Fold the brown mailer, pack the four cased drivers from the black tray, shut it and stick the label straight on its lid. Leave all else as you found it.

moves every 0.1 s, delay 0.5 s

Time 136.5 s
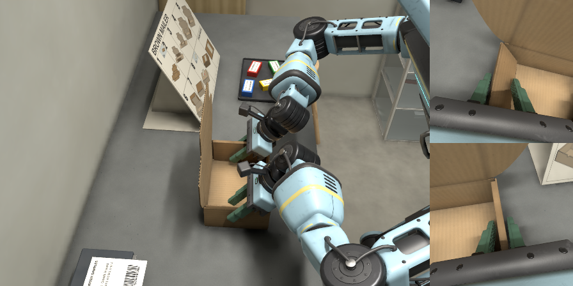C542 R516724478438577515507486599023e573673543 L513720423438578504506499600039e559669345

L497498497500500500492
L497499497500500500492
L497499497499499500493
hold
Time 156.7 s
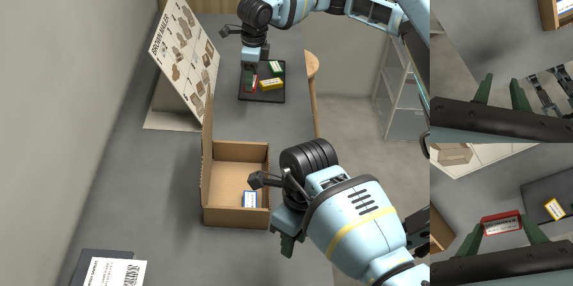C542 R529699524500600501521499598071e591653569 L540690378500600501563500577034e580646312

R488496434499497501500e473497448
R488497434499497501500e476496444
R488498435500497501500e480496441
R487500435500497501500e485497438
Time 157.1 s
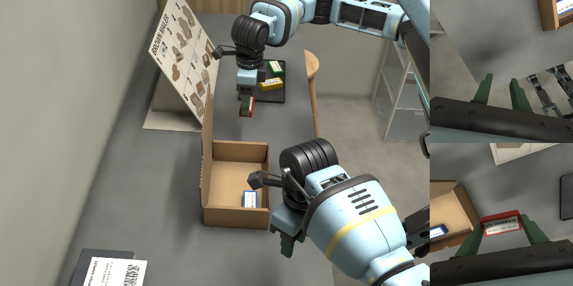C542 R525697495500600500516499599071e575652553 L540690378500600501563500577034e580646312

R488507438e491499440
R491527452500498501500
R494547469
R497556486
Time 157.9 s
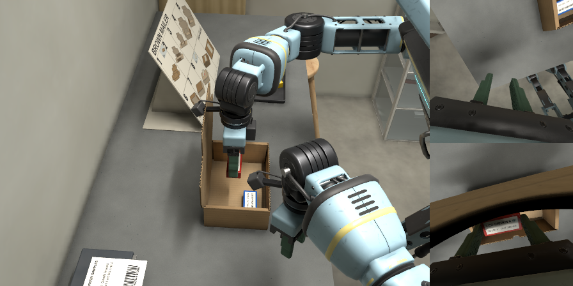C542 R515703440501600501508499600071e559655502 L540690377500600501563500577034e580646312

hold
hold
R500503500500500500514
R500503500500500500510
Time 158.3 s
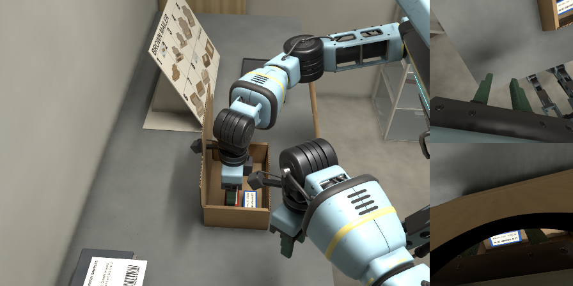C542 R515722438500600501508499600071e560664500 L540690378500600501563500577034e580646312

hold
hold
R500491501e498492502
R500477501e497485504
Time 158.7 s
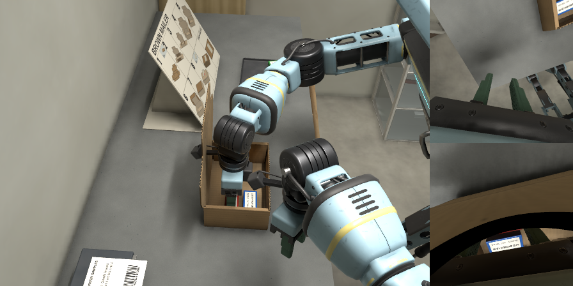C542 R515725438500600500508500600071e560665500 L540690378500600501563500577034e580646312

R501462505e496479509
R505452513
R510455528499498500500
R517469545499496501500
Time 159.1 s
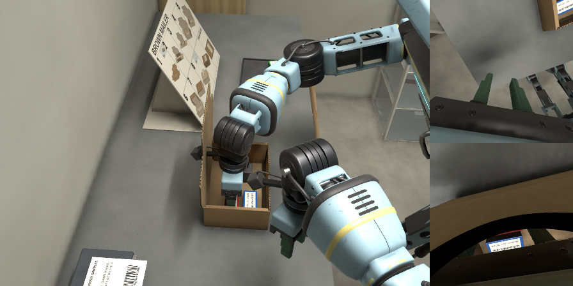C542 R515726438500600501508499600081e560666500 L540690378500600501563499577034e580646312

R522484558500496501500
R524495562500495501500e517498566
R524501563500495500479e523499564
R523502564500496500500e528501561
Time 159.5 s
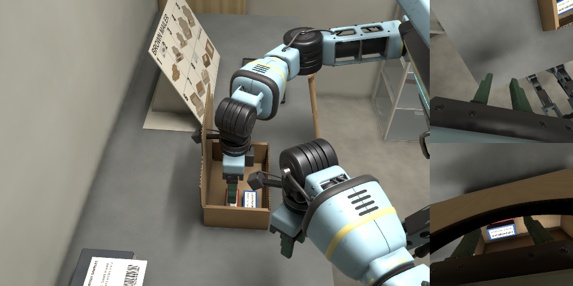C542 R516711440500600500508500600081e559658504 L540690377500600501563499577034e580646312

R521502564500495501500e534501559
R519502564500493502500e539500556
R517501565499492502500e544498553
R516502565499492503500
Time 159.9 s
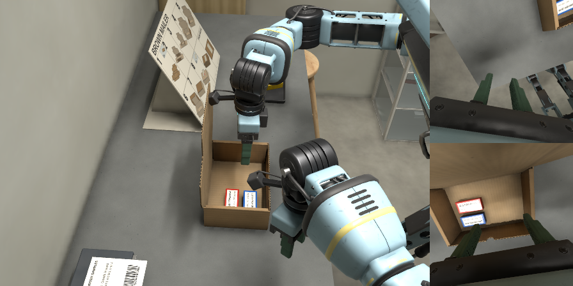C542 R524702462497600499501501600081e563655530 L540690378500600501563499577034e580646312

R515500565500492503500
R514500565500492503500
R514500565500493503500
R514500565500494503500
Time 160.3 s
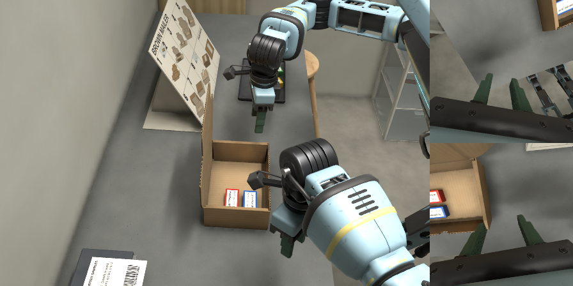C542 R533703490494600499493501600060e577654555 L540690378500600501563499577034e580646312

R514500565500495502500
R514500565500495502500
R513505560500495502500
R511514553500495502500
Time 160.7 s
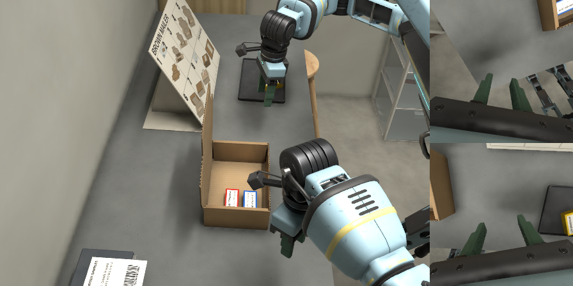C542 R539703518489599497481501598060e599654574 L540690378500600501563499577034e580646312

R508522538
R505527519500499501500
R502522506
R500511501
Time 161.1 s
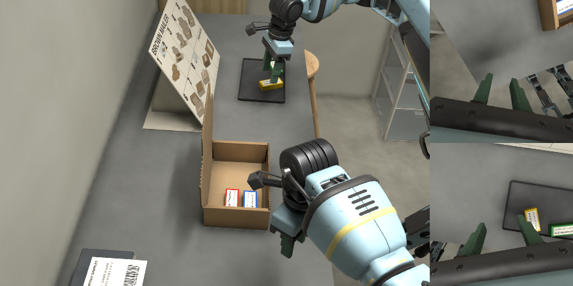C542 R545703546486599496473500596060e622652584 L540690378500600501563499577034e580646312

hold
hold
hold
R500513503
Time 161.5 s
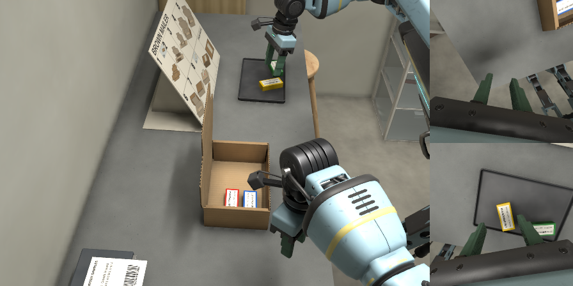C542 R549711562484598494468500595060e632651586 L540690378500600501563500577034e580646312

R500526506
R501529505
R500524502
R500514500
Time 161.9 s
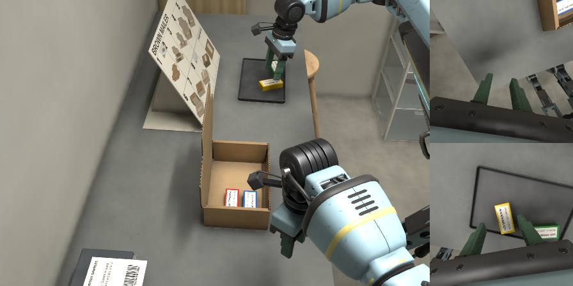C542 R549714563483598494468500595060e632652586 L540690378500600501563500577034e580646312

hold
hold
R501500500500500500466
hold
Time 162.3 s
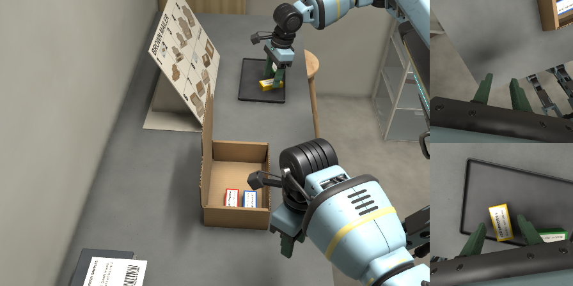C542 R549724564484598494468500595060e631653585 L540690378500600501563500577034e580646312

hold
hold
hold
hold
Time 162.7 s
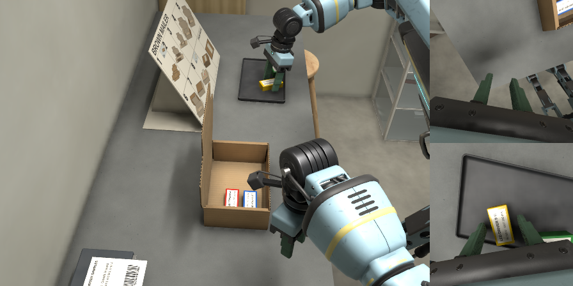C542 R549726564483598494468500595060e631654585 L540690378500600501563500577034e580646312

hold
R500500500500500500490
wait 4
R499486500
R499471499
R499456497
R497449492500501500500e498489501
R492454476500503500500
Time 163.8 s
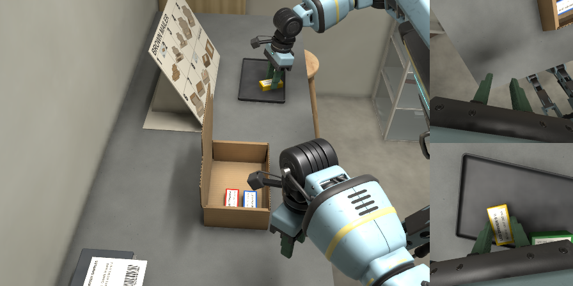C542 R549726564483598495468500595033e631654585 L540690378500600501563500577034e580646312

R487467458500504499500
R484484446500505499500
R482495440500505500500
R484501438500505500500e454504485
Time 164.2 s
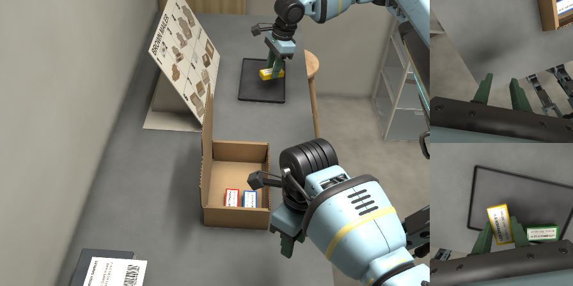C542 R548709563483598495469500595033e632651586 L540690378500600501563500577034e580646312

R486502438500506500500e454504482
R487500438500506500500e453503478
R489501438500505500500e452504473
R489501438500505500500e452504468
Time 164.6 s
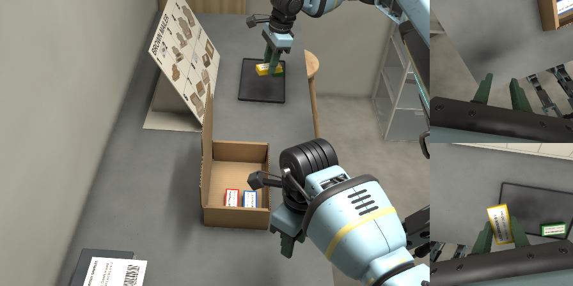C542 R543700545483599496475500597033e623651584 L540690378500600501563500577034e580646312

R489501438500506500500e454504465
R487500438499506500500e455502459
R485499439500505500500
R478495442500506501500
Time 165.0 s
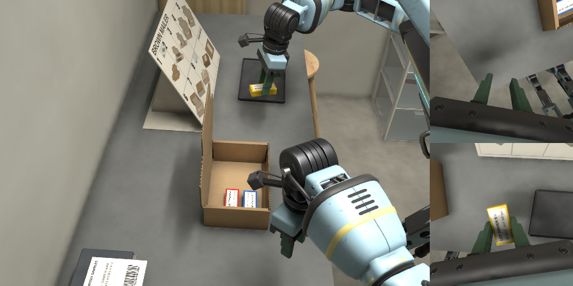C542 R537701518483599498483499599033e603653576 L540690378500600500563500577034e580646312

R471494445500508501500
R464496449500509501500
R462503455500509501500e475498446
R471525468499506501500e486507462
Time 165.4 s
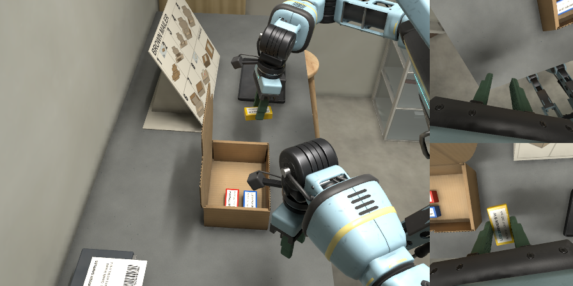C542 R532701491484599499491500600033e582654561 L540690378500600500563500577034e580646312

R483546482
R493554494
R498550500500500501500
R500538502
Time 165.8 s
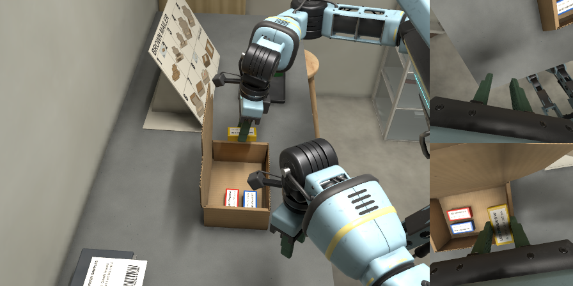C542 R519700468484599501503499600033e566654538 L540690378500600500563500577034e580646312

R501526501
R500513501
hold
hold
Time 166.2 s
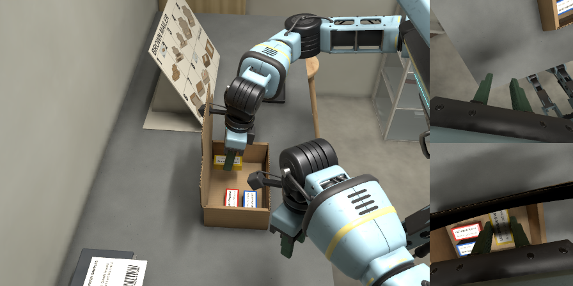C542 R512718461483599501507500600033e563661526 L540690378500600501563500577034e580646312

hold
R500503501501500500514
R500503501501500500510
hold
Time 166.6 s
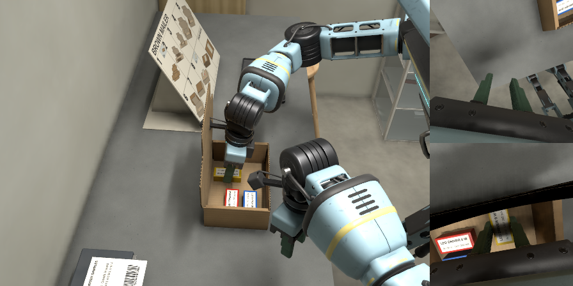C542 R512726461483598501508500600033e564667525 L541690378500600501563500577034e580646312

hold
R500491500
R500477500e497486503
R501461504e497477508
R504450512e500474515
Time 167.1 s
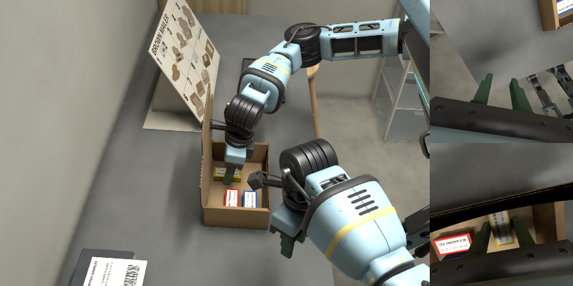C542 R512727461483598502508500600043e564667525 L540690378500600501563499577034e580646312

R508451526499499499500e506476527
R515466545500497497500e515484542
R520482558500496496500e523491551
R522494563500496496500e530497554
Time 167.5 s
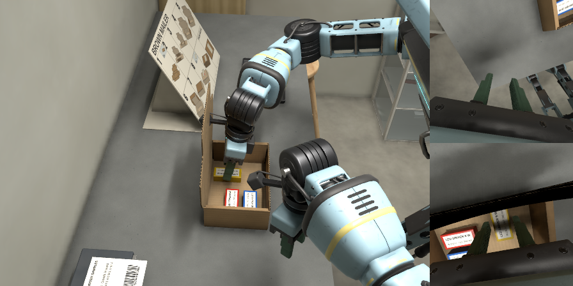C542 R512721461482598502507500600043e563665525 L540690378500600501563499577034e580646312

R523500564500496497540e535499552
R523502565500496497540
R522501565500497497540
R522501565500497496532
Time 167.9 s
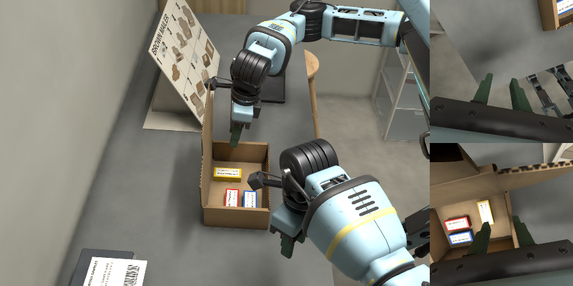C542 R517703475484599501505499600043e566655537 L540690377500600501563499577034e580646312

R522501564501496496500
R522501564501496497500e546494531
R523500564500496497500e545492526
R522500564500497497500
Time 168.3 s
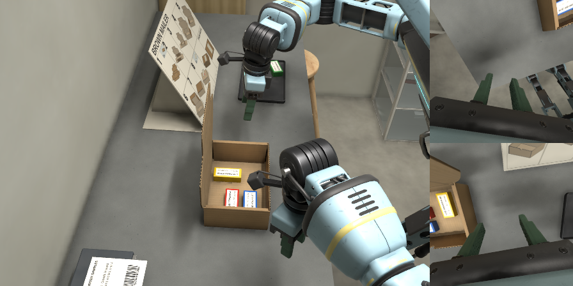C542 R526702503488599500499500600073e581654560 L540690378500600501563499577034e580646312

R522501564500497497500
R522501565501496497500
R522501565501496497500
R522500564500496497500
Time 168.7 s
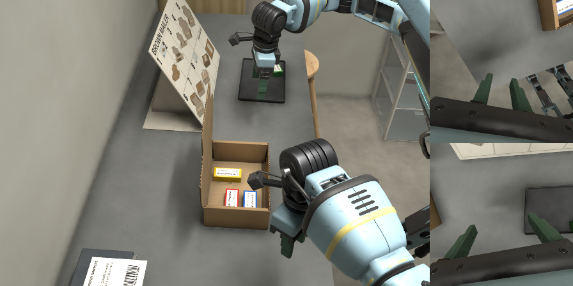C542 R536703531492600500493499600098e600653575 L540690378500600501563499577034e580646312

R521505560500497498500
R519515554501497498500
R513523539
R506527519501499499500
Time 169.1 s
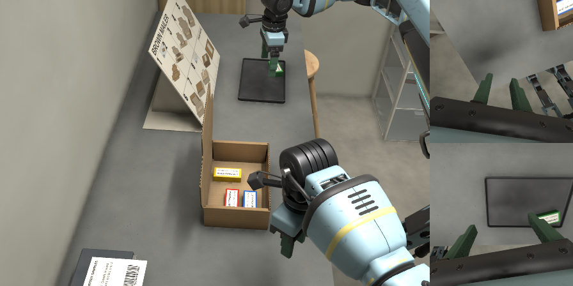C542 R546703559497600500487500599098e619651583 L540690378500600501563499577034e580646312

R502522505
R500511500
hold
hold
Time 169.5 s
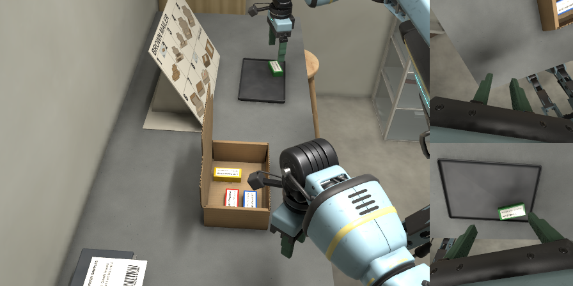C542 R554707583500600500483500598098e631650586 L540690378500600501563500577034e580646312

R500511503
R500522506
R501526505
R500521502
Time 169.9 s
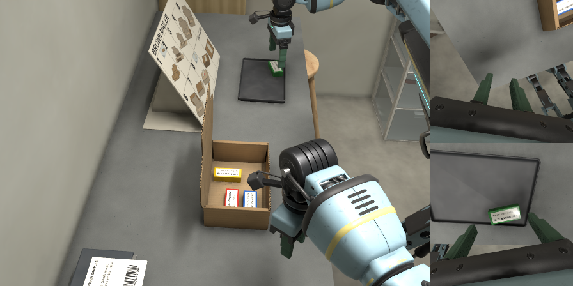C542 R555715586500600500482500598098e632651586 L540690378500600501563499577034e580646312

R500512500
R500504500
hold
R500500500500500500466
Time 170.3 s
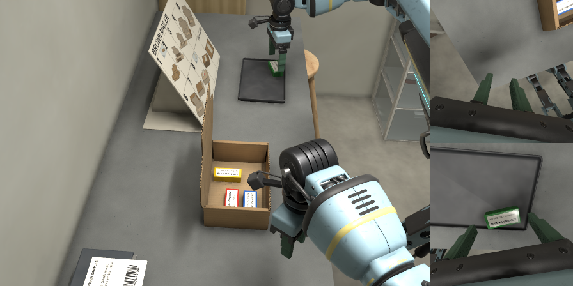C542 R555721587500600500482500598098e631652585 L540690378500600501563500577034e580646312

hold
hold
hold
hold
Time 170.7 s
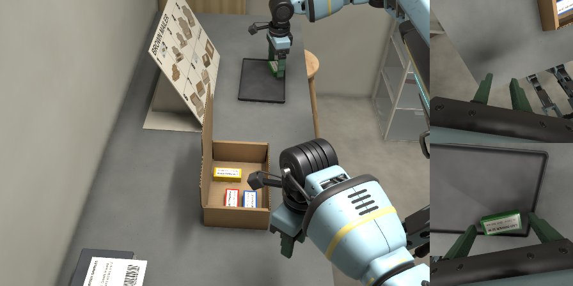C542 R555725588500600500482500598098e630653585 L540690378500600501563500577034e580646312

hold
hold
R500500500500500500490
hold
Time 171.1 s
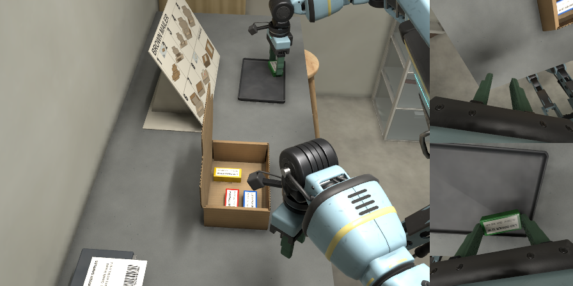C542 R555725588500600500482500598071e630653585 L540690378500600501563500577034e580646312

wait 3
R500486500
R500469499
R499454496
R497447491
R493453474500502500500
R490467455499503500500e486495499
R488482442500503499500e479496497
R487492437500503499500
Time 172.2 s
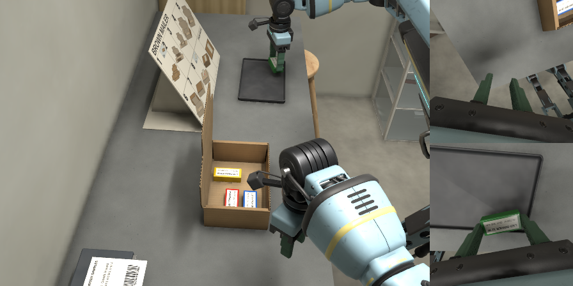C542 R555719588500600500482500598071e632652586 L540690378500600501563500577034e580646312

R486498435499504500500
R486499436499504500500
R487498436500504500500
R487498435500503500500e458501483
